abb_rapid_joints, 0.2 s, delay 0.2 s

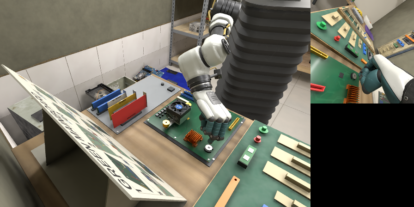R joints 36 12 54 47 -51 -73, 646 -270 40, 35 -5 -93, 66 73 21, 0, tips 23 46 81, 17 47 124, 6 43 76, -10 40 67, -23 38 62. Torso joints 440. Base. Camera 1012 -353 441, -76 -16 -62, -21 98 1
MoveAbsJ [35.7,12.2,53.6,47.5,-51.3,-73.1], vmax, fine, tool0;
g_MoveTo 0.0;
Set_thumb [22.8,46.2,81.4];
Set_index [17.5,46.5,123.9];
Set_middle [6.2,43.0,75.7];
Set_ring [-10.0,40.1,67.3];
Set_little [-22.7,38.5,62.3];
Set_torso [439.5];
Set_base [0.0,0.0,0.0];

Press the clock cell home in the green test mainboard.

MoveAbsJ [37.0,11.9,48.6,49.4,-48.8,-76.8], vmax, fine, tool0;
Set_thumb [21.3,44.5,80.6];
Set_index [17.5,47.7,124.2];
Set_middle [6.1,42.7,74.8];
Set_ring [-9.9,39.9,66.2];
Set_little [-22.7,38.7,60.0];
Set_base [0.1,0.1,0.0];
